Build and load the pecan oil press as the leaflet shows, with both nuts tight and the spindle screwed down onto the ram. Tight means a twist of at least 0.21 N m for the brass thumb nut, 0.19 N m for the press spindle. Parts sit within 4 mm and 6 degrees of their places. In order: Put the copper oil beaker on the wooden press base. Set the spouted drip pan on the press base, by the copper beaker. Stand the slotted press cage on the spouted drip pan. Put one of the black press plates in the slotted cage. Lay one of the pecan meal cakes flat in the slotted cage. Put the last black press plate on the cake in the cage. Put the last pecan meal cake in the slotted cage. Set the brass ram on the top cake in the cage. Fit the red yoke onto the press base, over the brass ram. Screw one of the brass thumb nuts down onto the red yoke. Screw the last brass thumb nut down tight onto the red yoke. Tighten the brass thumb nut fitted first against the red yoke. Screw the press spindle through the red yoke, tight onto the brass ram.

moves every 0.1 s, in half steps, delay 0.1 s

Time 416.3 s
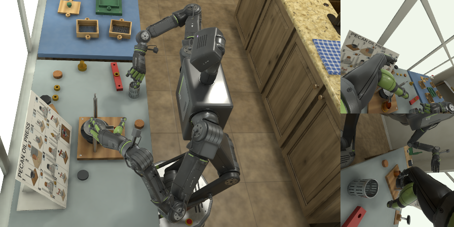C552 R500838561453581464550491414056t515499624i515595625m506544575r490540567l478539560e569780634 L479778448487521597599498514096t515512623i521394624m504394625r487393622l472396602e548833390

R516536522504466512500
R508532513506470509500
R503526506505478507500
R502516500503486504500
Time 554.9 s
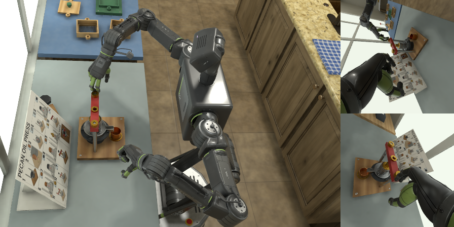C552 R466811522500600500451500413057t515508624i524580625m503581624r490540566l479539560e507779611 L494798413438578493511500401033t515486609i516419610m506457574r490460566l479461560e590784368

R531500469i500506500m503505501
R519502465m503509502
R504504465m503513502
R487506472m503514502
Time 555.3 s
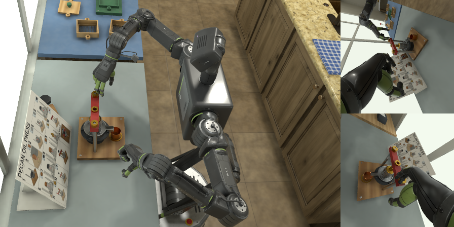C552 R471811516500600499452499412058t515508624i524586625m507578624r490540566l479539560e504779608 L495798413438578493511500401033t515486609i516419610m506457574r490460566l479461560e590784368

R475504484m502514502
R471502499m500508501
R474498504
R475496496m498496499e487492482
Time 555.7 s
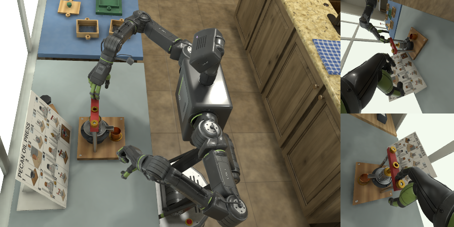C552 R464812514501600500453500412066t515508624i524586625m508593626r490540566l479539560e502779605 L494798412438578493511500401033t515486609i516419610m506457574r490460566l479461560e590784368

R475496484m498494499
R479498481m499494499
R485500484500492500500
R493500493500458500500
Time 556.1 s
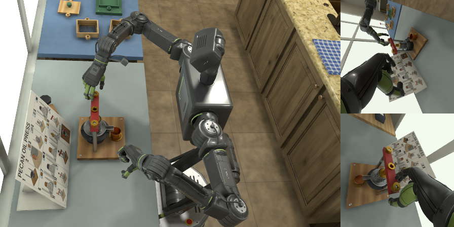C552 R460812510501600500455501411063t515508624i524586625m506586625r490540566l479539560e498778601 L495798412438578493511500401033t515486609i516419610m506457574r490460566l479461560e591784368

R500498500500426500500
R503498504500410500500
R502498502500402500500
R502498502498400500500
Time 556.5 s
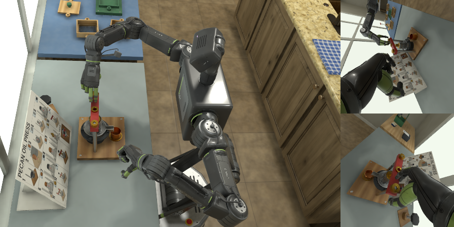C552 R459812510501600501517500401062t515508624i524586625m507586625r490540566l479539560e493783592 L495798413438578493511500401033t515486609i516419610m506457574r490460566l479461560e591784368

R502498502498404500500e466498425 Le500502500
R502498502500436500500
R502496502
R503498504500496502500
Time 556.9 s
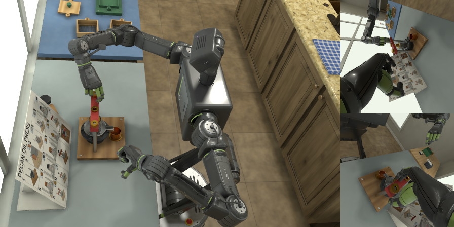C552 R459812509501600500560499420062t515508624i524586625m507586625r490540566l479539560e488783581 L495798412438578493511500401033t515486609i516419610m506457574r490460566l479461560e591784368

hold
hold
R500498502
hold
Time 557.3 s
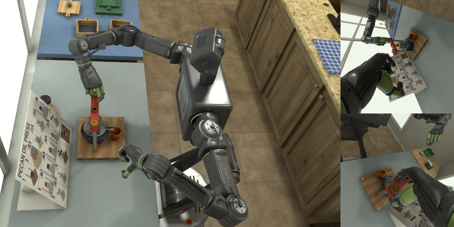C552 R459812510501600500560500420062t515508624i524586625m507586625r490540566l479539560e488783581 L495798413438578493511500401033t515486609i516419610m506457574r490460566l479461560e591784368

Rt500505500i500494500m500495500
R503496504
Rt500505500i500494500m500495500
Rt500504500i500495500m500495500
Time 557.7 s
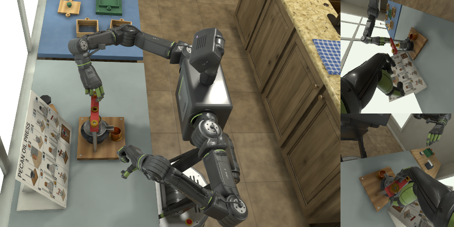C552 R459812510501600500560500420052t515512624i524580625m506581625r490540566l479539560e488783581 L495798413438578493511500401033t515486609i516419610m506457574r490460566l479461560e591784368

R502498502t500504500i500495500m500495500
Rt500504500i500495500m500495500
Rt500504500i500496500m500495500
Rt500504500i500496500m500495500
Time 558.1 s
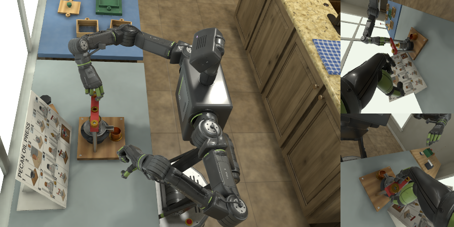C552 R459812510501600500560500420041t515517624i524574625m506574625r490540566l479539560e488783581 L495798413438578493511500401033t515486609i516419610m506457574r490460566l479461560e591784368

Rt500504500i500496500m500495500
Rt500504500i500496500m500496500
Rt500504500i500496500m500496500
Rt500504500i500496500m500496500
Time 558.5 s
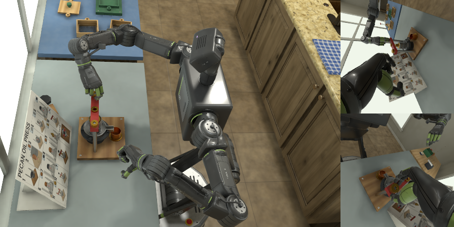C552 R459812510501600500560500420031t515522624i524569625m506569625r490540566l479539560e488783581 L495798413438578493511500401033t515486609i516419610m506457574r490460566l479461560e591784368

Rt500504500i500496500m500496500
Rt500505500i500496500m500496500
Rt500505500i500498500m500495500
Rt500503499m500498499
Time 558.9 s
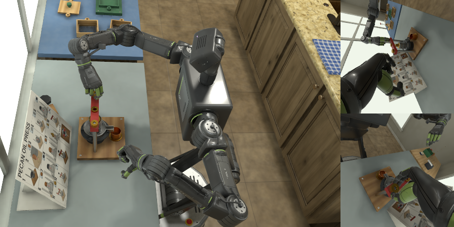C552 R459812509501600500560500420024t515526625i524565625m506565626r490540566l479539560e488783581 L495798412438578493511500401033t515486609i516419610m506457574r490460566l479461560e591784368

R503500504500512500500t501515496i499493498m500494497r500501498l500500498
R503500504500534500500t502526491i498487496m499489495r500500497l500500497
R503498504500552500500t503530489i498485495m499486494r500500497
R502498502498556500500t504530489i497485495m499486494r500500497l501500497
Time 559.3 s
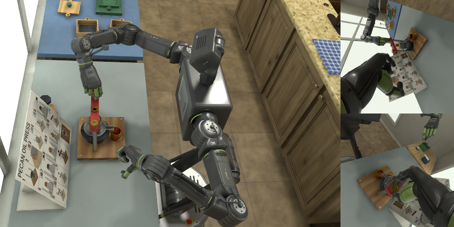C552 R459812510501600501540500408020t514528624i524564625m506564625r490540563l479539557e490783587 L495798413438578493511500401033t515486609i516419610m506457574r490460566l479461560e591784368

R502498502498556500500m500485494r500500497
R502498502500552502500r500500497l501501498e521490539
R502498502500550500500r500500497l500500498
R502498502500550500500
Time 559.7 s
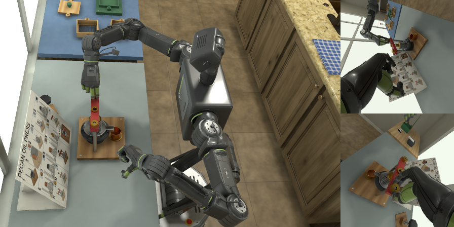C552 R459812510501600500501500400020t514528624i524564625m507564625r490540560l479539554e495782595 L495798413438578493511500401033t515486609i516419610m506457574r490460566l479461560e591783368

R502498502500550500500t506530488m499486494r500501497l500500498
R502498502500550500500
R502498502500550500500e513482518
R502498502500550500500r499501499l500501499
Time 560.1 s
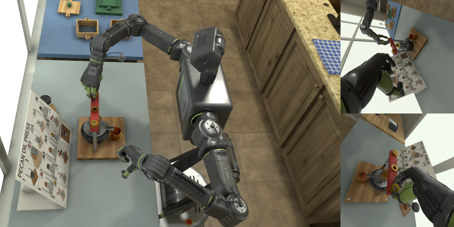C552 R459812510501600500464500407020t515528624i524564625m506564625r491541557l479539552e498779600 L495798413438578493511500401033t515486609i516419610m506457574r490460566l479461560e591783368

R502498502500550500500
R502498500500548500500
R502498500500548500500i498485495r500502499l500501499
R502498502500550500500e496478490
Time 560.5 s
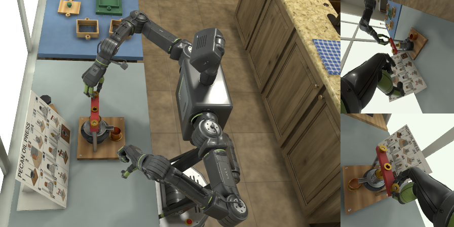C552 R459812510500600500433500426020t515528624i524564625m506564625r490542556l478541551e498776600 L495798413438578493511500401033t515486609i516419610m506457574r490460566l479461560e590784368

R502498500500550500500
R502498500500550500500
R502498500500550500500
R502498500500550500500
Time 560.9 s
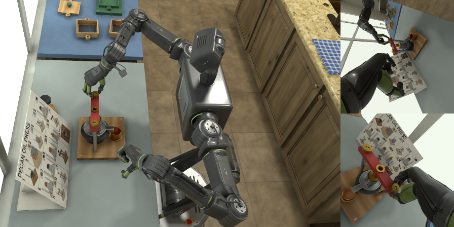C552 R459812510500600500410500456020t514528624i525564625m506564625r490543556l478541551e496772597 L495798413438578493511500401033t515486609i516419610m506457574r490460566l479461560e590784368

R502496500500550500500
R500496500500550498500e484478462
R500496500500550500500
R502496500500550500500
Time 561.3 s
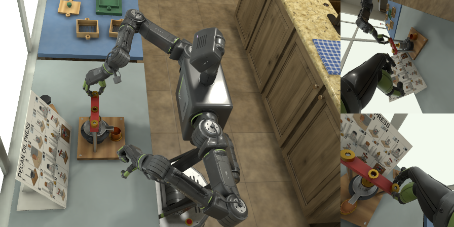C552 R459812510500600500400500492020t514528624i525563625m506564625r490543556l478541551e493768589 L495798413438578493511500401033t515486609i516419610m506457574r490460566l479461560e590784368

R502496502500550500500t507530489i497485495l500501500
R500496502500550500500
R500496502500552500500t511530489e488478451
R503496504500552500500e496458452
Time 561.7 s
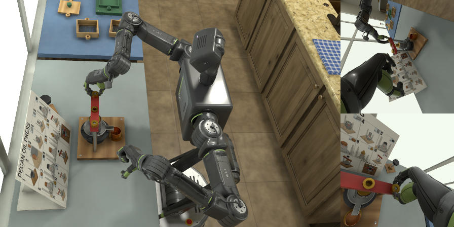C552 R459812509500600500404500529019t509528624i525562625m507564625r490543556l478542551e490765580 L495798412438578493511500401033t515486609i516419610m506457574r490460566l479461560e591784368

R503496504500544500500t515531488m499485493e501456457
R503496504500532500500e501468467
R502496502500522500500t518530488
R502496502500518498500e501482480
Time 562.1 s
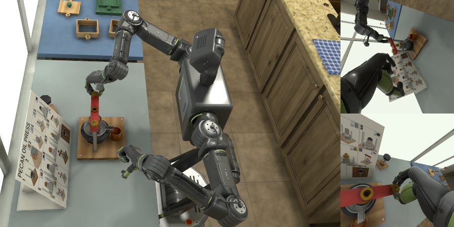C552 R459812510500600500414500552019t508529623i525562625m506564625r490543556l478542551e490758574 L495798413438578493511500401033t515486609i516419610m506457574r490460566l479461560e590784368

R502496500500518498500
R502496498500518500500t519530488i496485494e503482479
R500496498500514500500
hold
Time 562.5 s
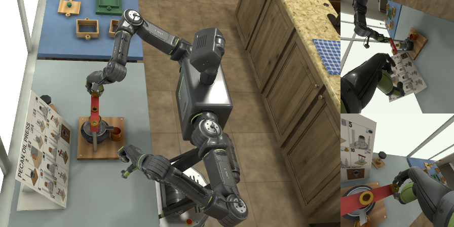C552 R460812510501600501421500561018t509529623i525563625m506562624r490543556l478542551e491755570 L495798413438578493511500401033t515486609i516419610m506457574r490460566l479461560e590784368

Rt520530488i496484494
R500494498498502500500t521531487
hold
Ri495483493m499488495
R499496496t513518495i497490497m500493497
Rt501502500i500499500m500499500e503488495
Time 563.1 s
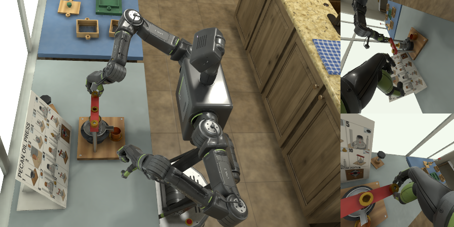C552 R460812510501600501421500562018t509529623i524563625m505561624r490543556l478542551e491755570 L495798413438578493511500401033t515486609i516419610m506457574r490460566l479461560e590784368

Rt500498500i501502500m501502500e507482493
Rt501496500i501504500m500504500e507482493
Rt503492500i500509500m500510500r500499502l500499501
Rt506488500i499511500m500514500r500498504l501498503
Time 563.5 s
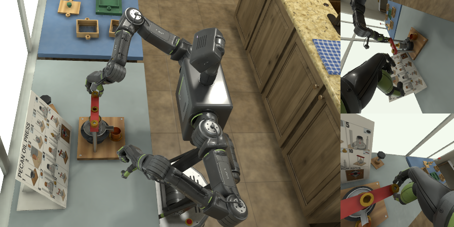C552 R459812510500600500422500563026t508525624i525567625m506566625r490543556l478542551e492752569 L495798412438578493511500401033t515486609i516419610m506457574r490460566l479461560e590784368

Rt505492500m500512500r500497505l501498506
Rt504497501m500505501r500499506l500499504
Rm500499501l500500502
Rm500498500r500501503l500500502
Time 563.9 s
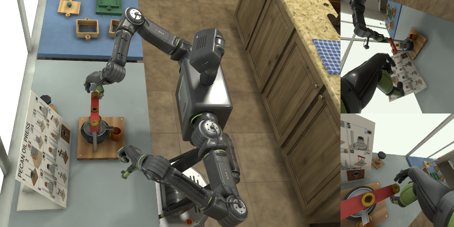C552 R459812509501600500422500562046t514516624i524576625m506578625r490541562l478540556e492752569 L495798413438578493511500401033t515486609i516419610m506457574r490460566l479461560e590784368

Rt501501500r500500502
hold
R502496502t500499500i499502500m500502500r500499501l501500501
R503482504t500498500r500499501l501500501e510478496
R503466504500498500500e520460497
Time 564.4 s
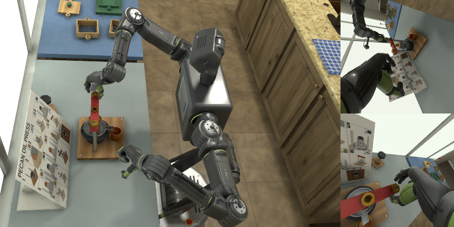C552 R459811509501600500422501562045t515517625i524577625m506577625r490540565l478540558e493750569 L495798412438578493511500401033t515486609i516419610m506457574r490460566l479461560e590784368

R502468502500488500500l500499501e517470505
R504482499500476500500e508490515
R501490496498468500500e505498521
R501492492498464500500
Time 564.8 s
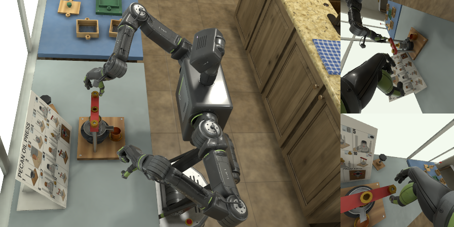C552 R460806509501600500415501552048t515515625i523578625m506578625r490540566l478539559e496746572 L495798412438578493511500401033t515486609i516419610m506457574r490460566l479461560e590784368

R504492487500462500500
R505492481500462500500
R506494475500464500500e495514509
R507494470500464500500
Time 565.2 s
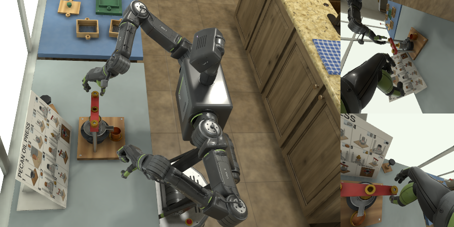C552 R460805505501600500403501526048t515515625i523578625m506578625r490540566l478539559e496747575 L495798413438578493511500401033t515486609i516419610m506457574r490460566l479461560e590784368

R506496465500462500500
R506494461498462500500
R507496454498464500500
R508496450498464500500
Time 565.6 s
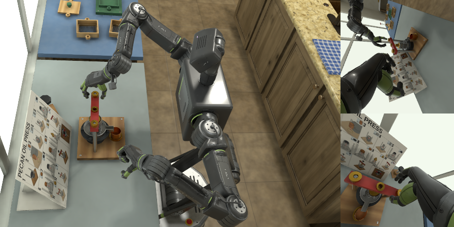C552 R461804496501600500400501498048t515515625i523578625m506578625r490540566l478539559e494750574 L495798413438578493511500401033t515486609i516419610m506457574r490460566l479461560e590784368

R508496446498462500500
R508496446498462502500
R508498450500462502500
R509500454500464500500e493506481
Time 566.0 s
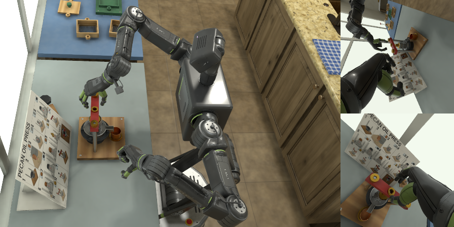C552 R462804484500600500405500470048t515515625i523578625m506578625r490540566l478539559e492752569 L495798412438578493511500401033t515486609i516419610m506457574r490460566l479461560e590784368

R507502458498464500500
R506500465498462500500
R505502471500462500500
R506504475500464500500
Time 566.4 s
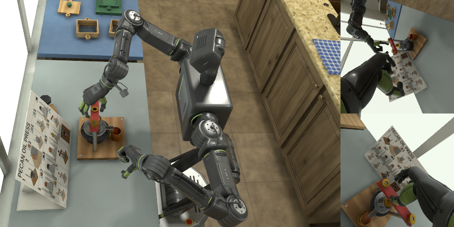C552 R464804475501600500417501444048t515515625i523578625m506578625r490540566l478539559e490755567 L495798413438578493511500401033t515486609i516419610m506457574r490460566l479461560e590784368

R505502479498464500500
R505504483498462500500
R502504489500464500500
R503506493500466500500
